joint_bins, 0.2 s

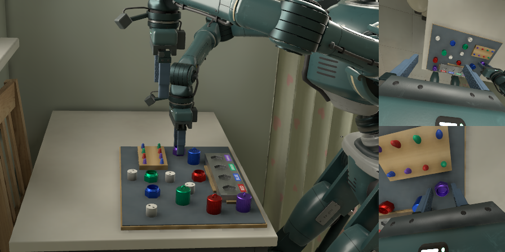R joints 83 40 -105 102 -99 72 -119, 440 -169 33, -1 0 -100, 5 -100 0, 45. L joints 111 29 -97 78 -73 98 -132, 524 155 304, 0 0 -100, 0 -100 0, 110. Torso joints 354. Base. Camera 625 1305 622, -13 -93 -33, -99 12 5

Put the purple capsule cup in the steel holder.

128 128 128 128 128 128 128 55 128 128 128 128 128 128 128 255 128 128 128 128
